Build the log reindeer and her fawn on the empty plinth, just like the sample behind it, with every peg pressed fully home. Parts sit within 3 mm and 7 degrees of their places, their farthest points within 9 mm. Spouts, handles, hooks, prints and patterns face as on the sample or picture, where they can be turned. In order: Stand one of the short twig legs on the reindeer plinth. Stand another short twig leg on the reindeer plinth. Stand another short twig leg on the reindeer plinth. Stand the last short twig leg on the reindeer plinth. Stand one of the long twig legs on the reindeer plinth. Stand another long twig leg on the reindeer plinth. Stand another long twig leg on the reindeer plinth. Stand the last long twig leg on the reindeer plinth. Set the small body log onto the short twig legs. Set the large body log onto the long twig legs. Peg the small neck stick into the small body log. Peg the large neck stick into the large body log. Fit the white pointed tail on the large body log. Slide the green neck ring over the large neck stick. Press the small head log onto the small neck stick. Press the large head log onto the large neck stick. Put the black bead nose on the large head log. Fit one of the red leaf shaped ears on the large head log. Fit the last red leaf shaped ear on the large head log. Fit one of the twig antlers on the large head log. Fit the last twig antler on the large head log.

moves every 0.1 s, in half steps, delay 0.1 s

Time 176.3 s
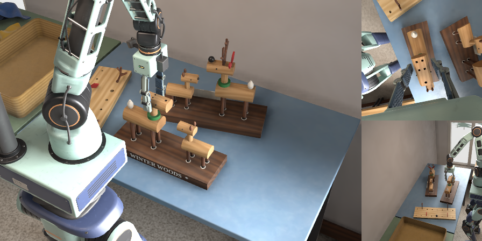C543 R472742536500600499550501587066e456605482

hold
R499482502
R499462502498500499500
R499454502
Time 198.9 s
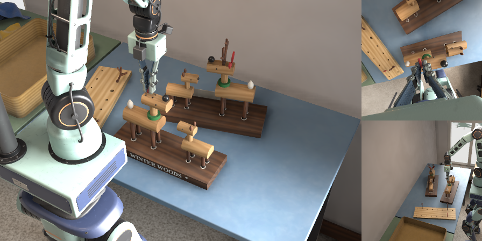C543 R469734542497600499587502451012e442602487

hold
hold
hold
R497476501500492500500
R493454503500484500500
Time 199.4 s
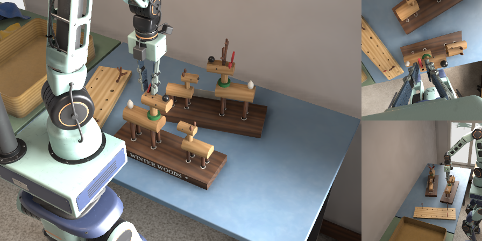C543 R469734542497600499587502451023e442602487

R480444506501476498500
R462446511503468499500
R444468517502464501500
R432490521500464500500
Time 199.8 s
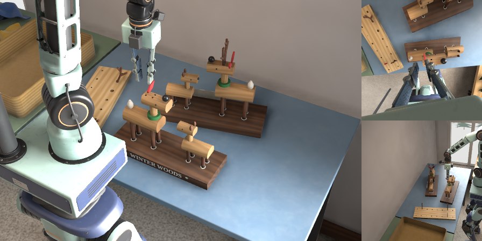C543 R464723543498600500594502467023e431600482

R428510523500464500500
R430520524502464501500
R432528521503464502500
R434534522503464502500
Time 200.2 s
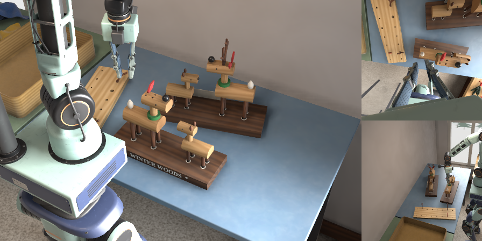C543 R449723548498600500600502494023e428600482

R434536522502464501500
R434540522502464501500e544508535
R435544520502464501500e548512543
R439544518502464501500
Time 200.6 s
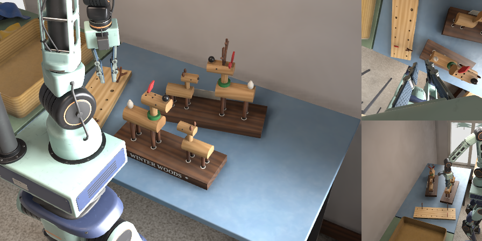C543 R434731552498600500598502521023e434601488

R440546519502464501500
R440548519503464502500
R443550518503464502500
R444550517503464499500
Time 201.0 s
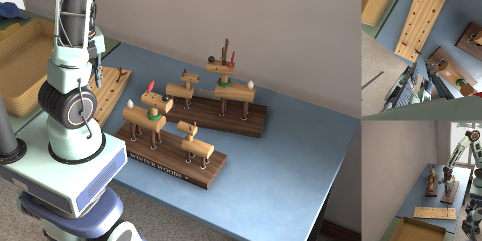C543 R421742556498600501588501547023e442606501

R444552517503464499500
R447554516502464501500
R448556514502464501500
R451558514503464499500
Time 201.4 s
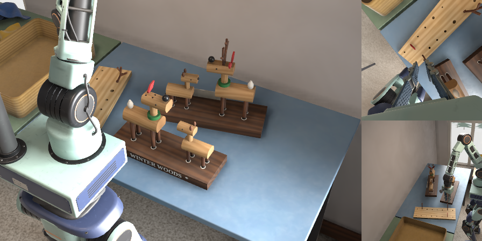C543 R410753559498600501572501570023e443613517

R453560515503464499500
R456562512503464499500
R460566510503464499500e470548562
R467564507503466499500
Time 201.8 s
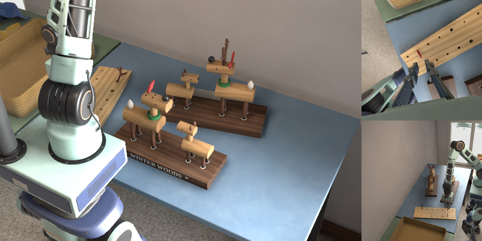C543 R399767562498600502550499587023e436622533

R477560507503470499500
R488550504503476499500
R494528501502486501500
R500508500
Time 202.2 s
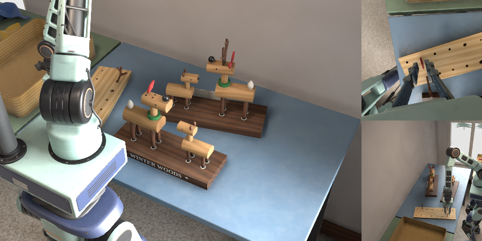C543 R394780564498600502529498596023e430632543

R503500499500500500500
R500500500
hold
hold
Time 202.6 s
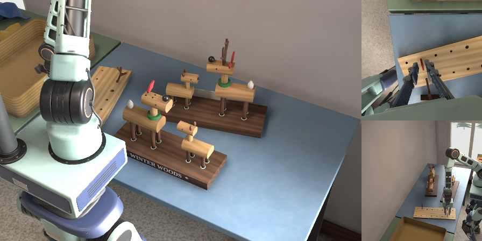C543 R394781564498600502527498596023e430633544

hold
R500518500
R500536500
R500538500
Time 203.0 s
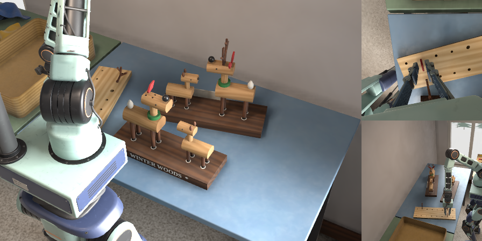C543 R394783564498600502527498596023e429634545

R499528502
R500514500
R500506500
hold
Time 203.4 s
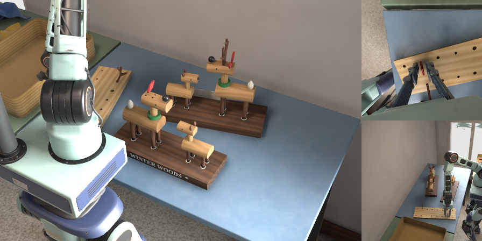C543 R394789564498600503527498596023e425638548

R500500500500498500477
hold
hold
hold
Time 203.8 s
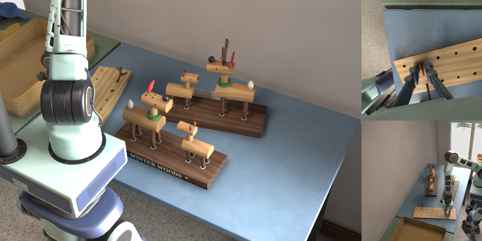C543 R394789564498600503526498596012e425638548

hold
hold
hold
hold
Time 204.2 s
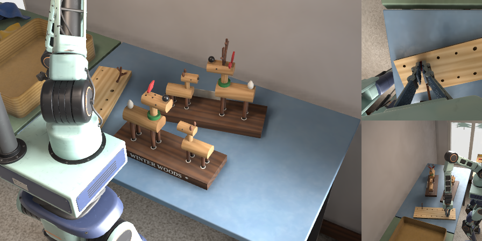C543 R394789564498600503526498596005e425638548

Re483496496
Re465490492
Re455488488
Re457490489
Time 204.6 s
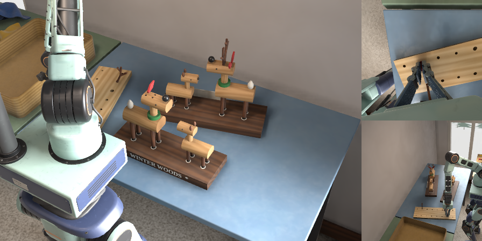C543 R394789564498600502526498596005e421637547

Re463492491
R502500501501500498500
R502496501e473494490
R502478501
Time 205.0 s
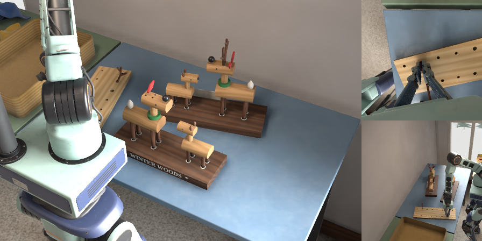C543 R394789564498600503526498596005e414635545

R502456501500504500500
R506438499500516500500
R509430497500528500500
R516430494499532502500
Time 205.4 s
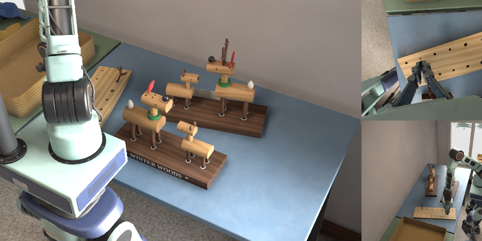C543 R394778564498600503534498594005e416628539

R524430492497534501500
R531434489497536501500
R535436487497536501500
R539440484497534501500
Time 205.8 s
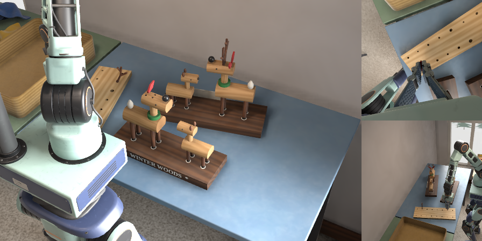C543 R400763562498600503558499582005e424617528

R542442482497534501500
R545446481498534499500
R547448483498536499500
R550448482497536501500
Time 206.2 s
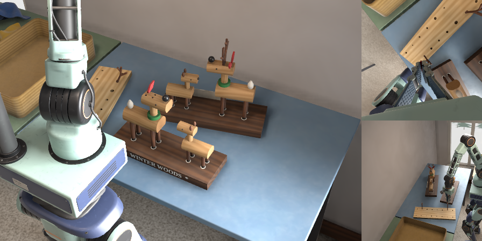C543 R409750558499600502577499564005e430609513

R551450480497534501500
R553452480498534499500
R555454478498536499500
R556456476498536499500
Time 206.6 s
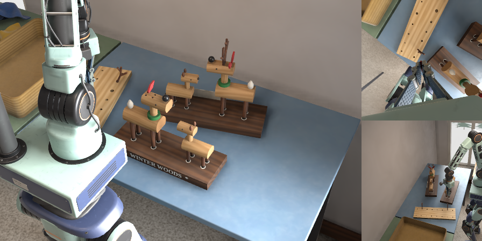C543 R421739553499600502591501541005e430603498

R557458477498534499500
R557460477498534499500
R560462477498536499500
R561464475498536499500
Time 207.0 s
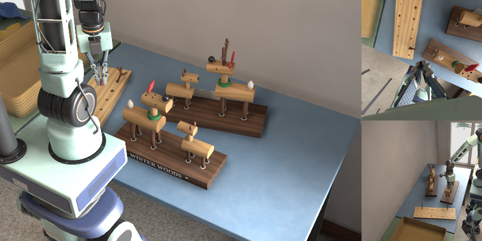C543 R433730549499600502599501516005e428600485

R564466474498536499500
R564470474498536499500
R564474474498534499500
R565480473498534499500
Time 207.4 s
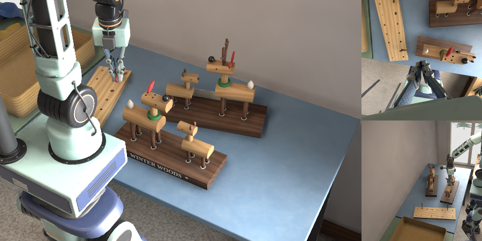C543 R446723543499600502599502488005e425600477

R566488471497536498500
R567502474498536499500
R560516477498534499500
R541532484498528499500
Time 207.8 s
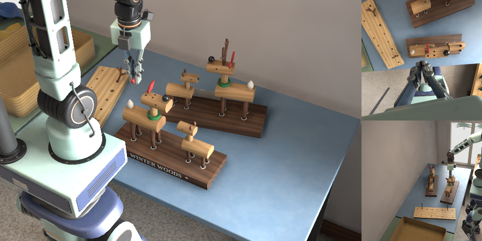C543 R460722538499600501593502463005e425600476

R520538491498522499500
R507526497498512499500
R501508498501504498500
hold
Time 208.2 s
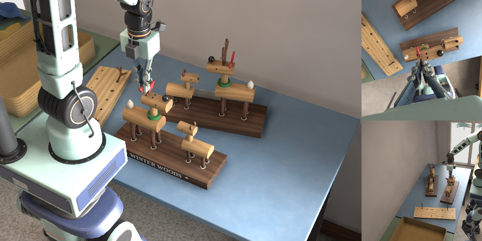C543 R465728536499600500587501450005e430600481

hold
R501506503
R501512503
R499512502
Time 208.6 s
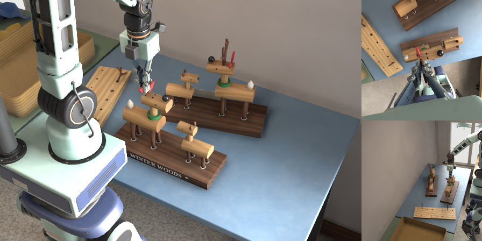C543 R465729536499600500587501450005e430600481

R500512500
R500510500
R500510500
hold
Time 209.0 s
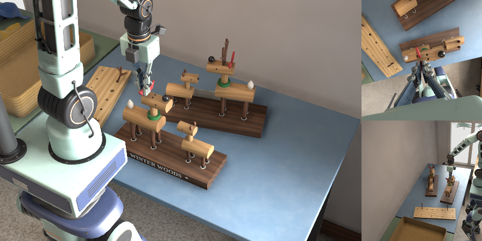C543 R465731536499600500587501450005e431600483

hold
hold
R500508500
R498516499
R498518499
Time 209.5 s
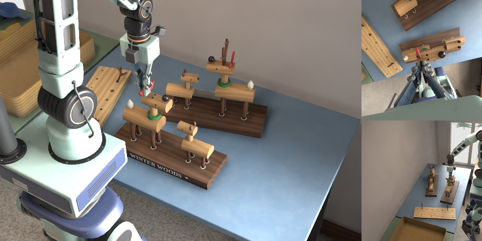C543 R465732536500600501587501450005e432600483

R500516500
R501514498
R501512498
R501514498499500502500
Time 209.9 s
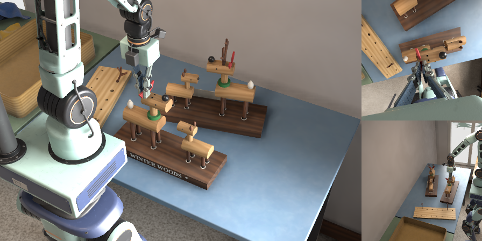C543 R465734536500600501587501450005e433601485

hold
hold
R499506497
R499502497499500502517
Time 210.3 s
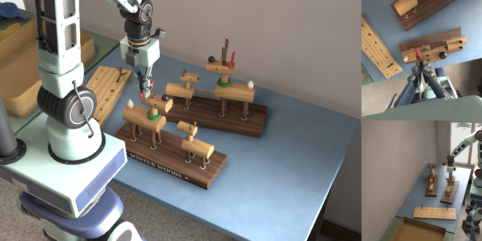C543 R465734536499600501587501450005e433601485

R498500499
hold
hold
hold
